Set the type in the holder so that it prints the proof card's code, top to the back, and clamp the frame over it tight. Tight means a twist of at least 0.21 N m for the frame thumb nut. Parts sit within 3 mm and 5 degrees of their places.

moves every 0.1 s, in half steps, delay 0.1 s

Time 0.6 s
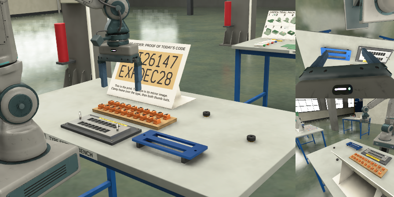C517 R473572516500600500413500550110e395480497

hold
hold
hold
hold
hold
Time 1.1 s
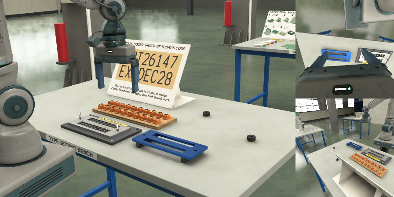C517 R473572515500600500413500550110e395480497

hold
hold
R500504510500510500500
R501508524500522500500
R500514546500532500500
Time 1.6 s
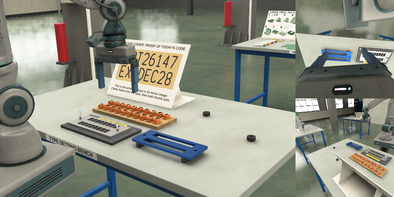C517 R473573517500600500416500554110e395480497

R498520564500538500500
R499528584500542500500
R501532598500542500500
R501532604502542500500
R499530602502542500460
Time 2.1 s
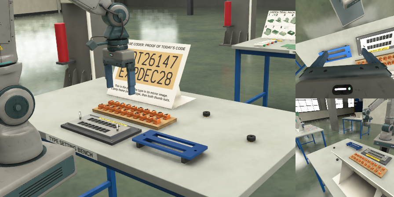C517 R473580537500600499440500580110e402479504

R497530602502542500460
R499532604502542500460
R499532602500542500463
R499532602500542500500
R499532602502542500500
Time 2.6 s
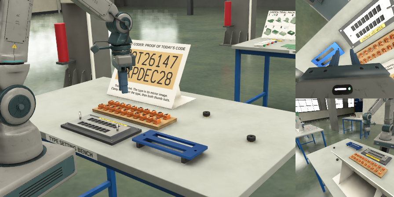C517 R473589567499600499479501598033e416483521

R499534602502542500500
R499536600502542500500
R499538600502542498500
R499540598502542498500
R499544596500542500500
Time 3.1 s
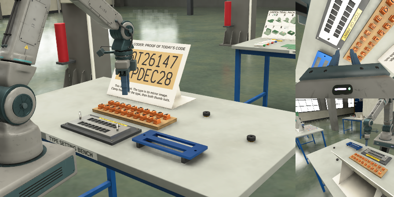C517 R473598594500600500518500598033e423491541

R499550590500542500500
R499556580502542500500
R500556560502542500500
R501550540502542498500
R503538520502534498500
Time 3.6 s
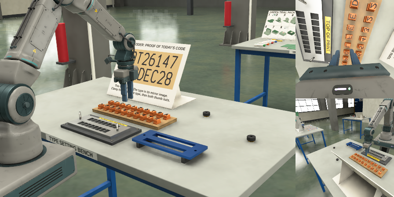C517 R473612613500600500555500584033e426503559

R500526506502526500500
R500512500502516500500
R500504500
hold
hold
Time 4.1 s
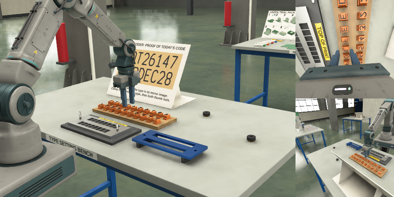C517 R473616614500600501565500576033e426505561

hold
R504514500498500500500
R508530500498502500500
R508536502
R502532500
R500526500
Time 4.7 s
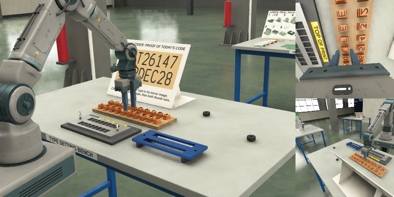C517 R474621614500600500566501575033e428508564

R500522500
R500516500
R500510500
hold
hold
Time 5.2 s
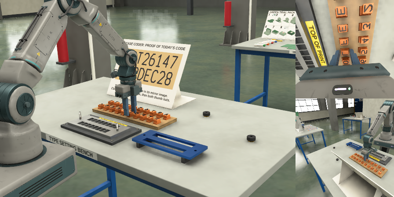C517 R474626614500600500566500575033e429510566

R500500500500500500467
hold
hold
hold
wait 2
R500488500
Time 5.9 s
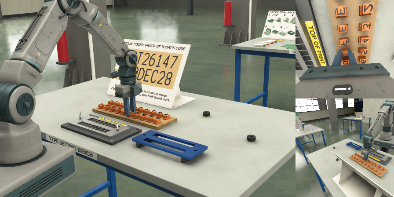C517 R474626614500600500566500575021e429510566

R500472498
R496448486
R489436470
R478448439500502500500
R471470411
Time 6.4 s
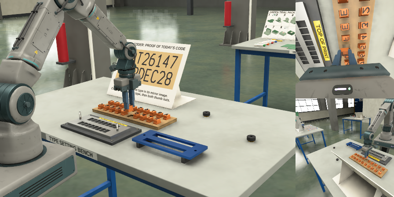C517 R473617611500600500566500575021e426504561

R467488395
R465498397498502500500
R469506411
R476512431
R487518456
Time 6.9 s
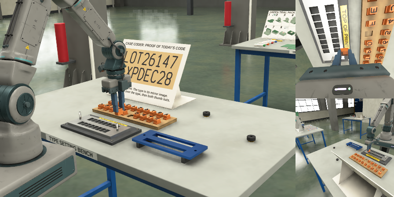C517 R464614586500600500567500574021e420492545

R493518478
R498512492
hold
hold
hold
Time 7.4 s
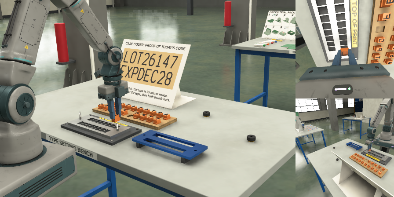C517 R462617580500600500567500574021e420491543

hold
R500512498
R498524496500498500500
R498526496
R500520498
R500516500
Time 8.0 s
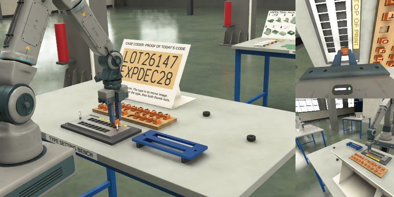C517 R462621579500600499566500575021e422493545

R500514500
R500516500
R500516500
R500512500
hold
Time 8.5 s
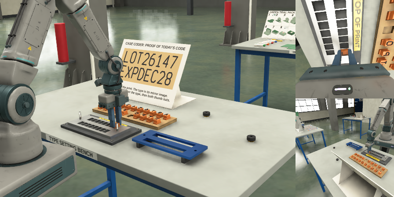C517 R462625579500600500566500575021e424495548

hold
R500500498500500500514
R500500498500500500512
hold
hold
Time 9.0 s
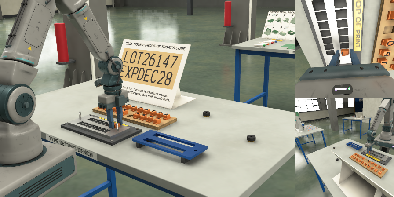C517 R462625579500600500566500575033e424495548

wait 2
R500490500
R502476504
R511460516
R521454533
R538466559
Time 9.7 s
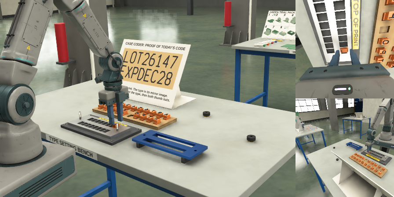C517 R463619581500600500566500575033e422493546

R551484580
R557498588e536540549
R555504584
R546512571
R534522555
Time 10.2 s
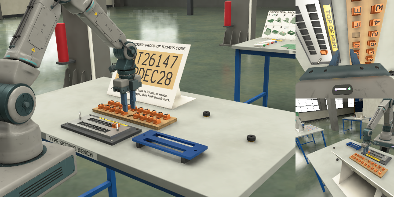C517 R477617602500600499566501575033e429503558

R521526531
R508522512
R502512502
hold
hold
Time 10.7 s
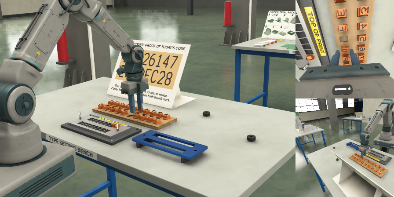C517 R481622608500600500566500575033e432507562

hold
hold
R500504502
R498512502
R498518500
R500520500
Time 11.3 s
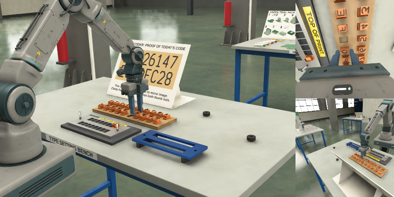C517 R481623608500600500566500575033e432508562

R500516500
R500512500
hold
hold
R500498500500500500467
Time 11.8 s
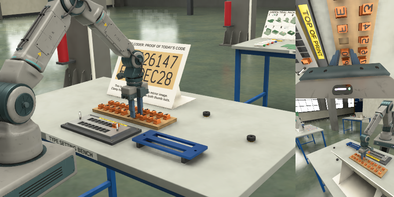C517 R481626608500600500566500575033e433510563

hold
hold
hold
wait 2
R500488500
R500474498
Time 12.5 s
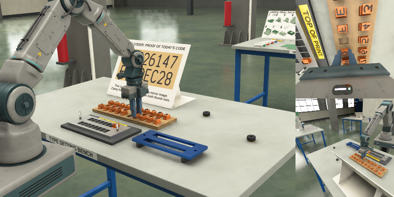C517 R481625608500600500566500575021e433509563

R494452492
R483438481
R461444457
R440466432
R429486420
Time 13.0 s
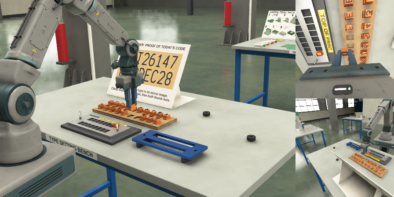C517 R475614601500600500566500575021e427501556

R429496422500500502500
R440506432
R452514448
R471518467
R487518484
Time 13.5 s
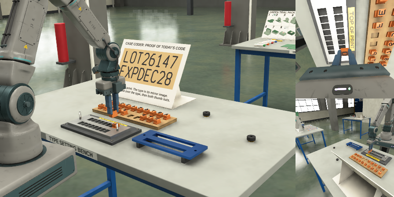C517 R459615584500600500566500575021e418491544

R496512494
hold
hold
hold
hold
R500512500
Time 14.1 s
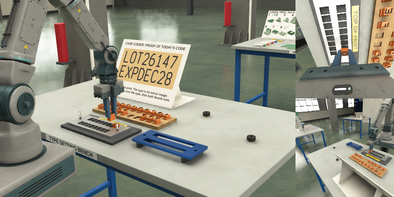C517 R458617583500600500566500575021e418491544

R500524500
R502526500
R502522500
R500516500
R500514500
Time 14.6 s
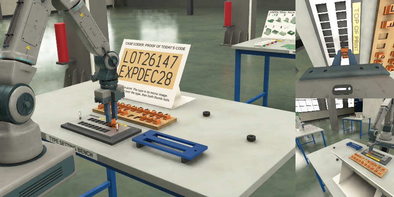C517 R458622583499600500566500575021e420493547

R500516500
R500518500
hold
hold
hold
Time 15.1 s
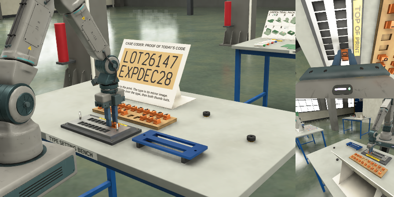C517 R458625583500600500566500575021e422495549

R500500500500500500515
R500500500500500500512
hold
hold
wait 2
R500492500
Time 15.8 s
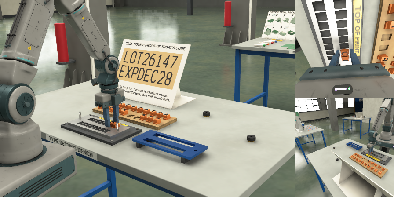C517 R458625583500600500566500575033e422495549

R502480500
R510464504
R524456509
R553466520
R579480529
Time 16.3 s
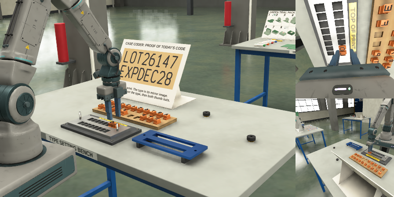C517 R462618584500600500566500575033e420492546

R591492533
R591498533
R587502531
R581508531
R567516526
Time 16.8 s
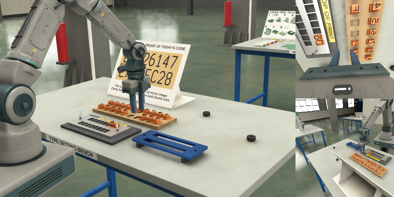C517 R485616593499600500566501575033e431500552

R549522518500500498500
R526522509
R510518504
R502510500
hold
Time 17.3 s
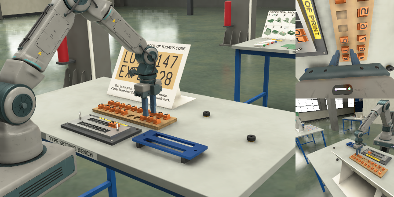C517 R494621596500600500566500575033e439507557

R500500500
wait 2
R500506500
R500512500
R500518500
R500522500
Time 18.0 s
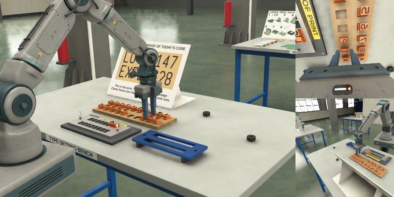C517 R494623596500600500566500575033e439508558

R500518500
R500510500
hold
hold
R500500500500500500467
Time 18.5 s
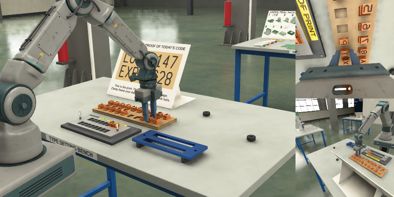C517 R494626596500600500566500575033e440510559

hold
hold
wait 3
R500490500
R498476500
R494454498
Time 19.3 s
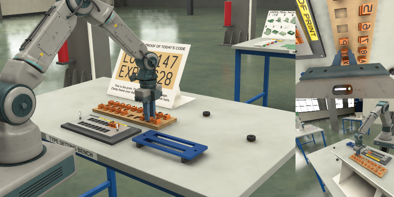C517 R494625596500600500566500575021e439509558

R482440495
R452446488
R421462481e451452462
R403480477e447454462
R399494473
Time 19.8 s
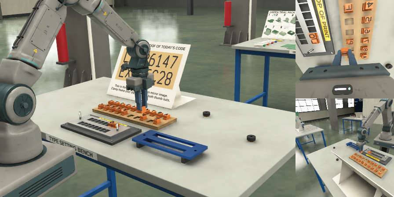C517 R484613594500600500566500575021e431500552

R401500475
R405502477
R419508481
R437514484
R464518491
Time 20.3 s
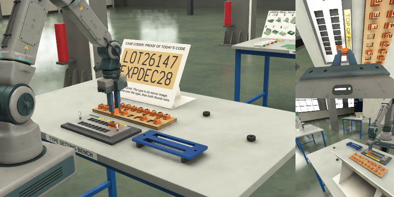C517 R459613587501600500566500575021e418491544

R484516495500500502500
R494510498
hold
R500500500
hold
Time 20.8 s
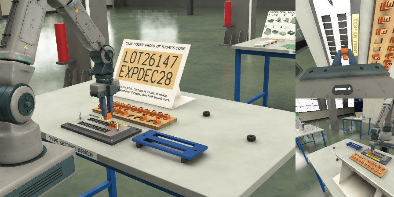C517 R454617586500600500566501575021e417491545

hold
R502512500
R502524500
R500528500
R500522500
R500516498
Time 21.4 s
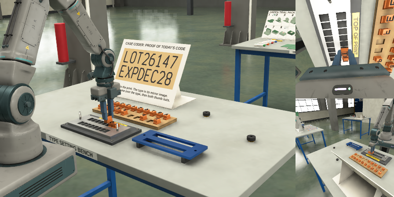C517 R454621586500600500566501575021e418493547

R500514500
R500516500
R500518500
hold
hold
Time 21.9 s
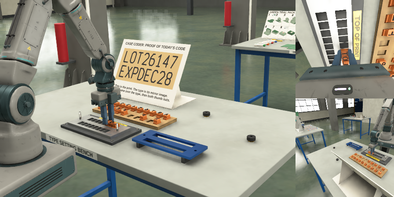C517 R454625586499600500566501575021e420495550

R500502500
hold
R500502500500500500514
R500502500500500500512
hold
hold
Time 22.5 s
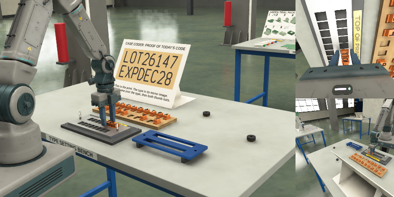C517 R454626586500600500566500575035e420495550

hold
hold
hold
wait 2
R500488500
R500476502
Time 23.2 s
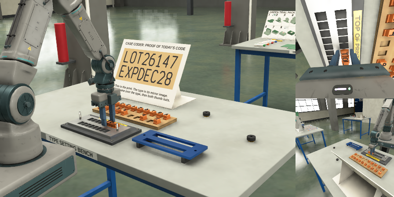C517 R454625586500600500566501575033e420495550

R503460518
R505454540
R510466570
R515484594
R517496605
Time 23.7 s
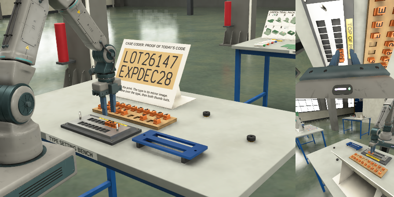C517 R456616597500600500566500575033e418496552

R518500607
R518500607
R518502607
R515504604
R515504598
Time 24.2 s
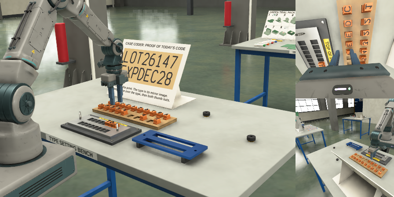C517 R461616623499600499566501575033e420506566

R513512584
R510522564
R505526536
R502520514
R500512504
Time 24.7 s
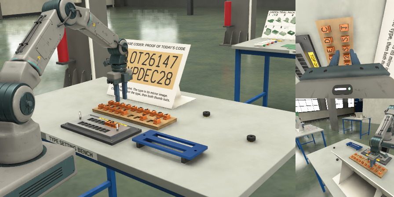C517 R464620642499600499566501575033e423520577

hold
R500500500
hold
hold
hold
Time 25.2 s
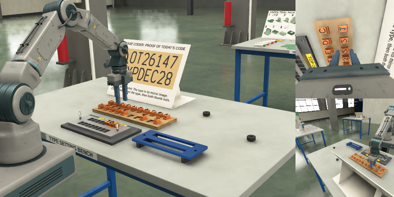C517 R464621643500600500566501575033e423521578

R500506500
R502512500
R502518500
R502520500
R500516500
R500510500
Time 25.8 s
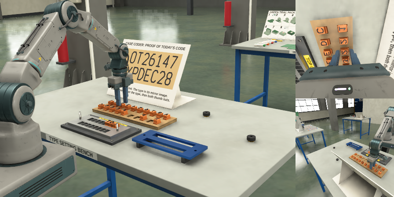C517 R464625643500600500566501575033e424523579

hold
hold
R500500500500500500467
hold
hold
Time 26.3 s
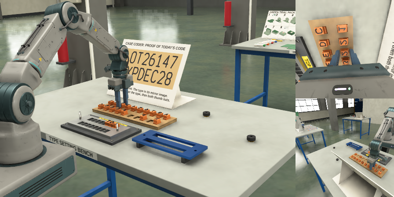C517 R464626643499600500566501575033e424523579

hold
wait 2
R500488500
R500474498
R498454490
R493440478
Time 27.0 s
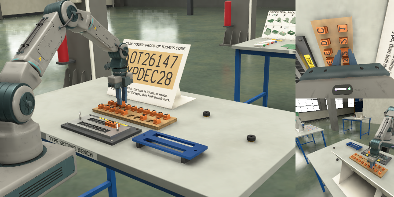C517 R464621642500600500566501575021e423520577

R486446448
R479464417
R477482399
R477494395
R477500395
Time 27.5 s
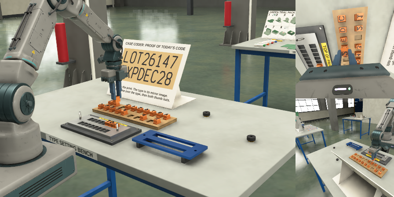C517 R458613621500600500566500575021e418503563

R475500395
R475500397
R477502403
R479508417
R484512434
